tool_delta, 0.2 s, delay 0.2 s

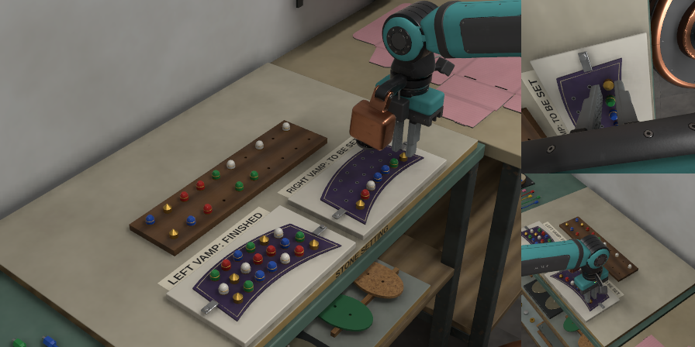R 236 785 1158, 0 100 0, 77 0 -64, 18. Camera 1648, -2 59 81, 100 3 0

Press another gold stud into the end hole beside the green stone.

R500500495500500500500
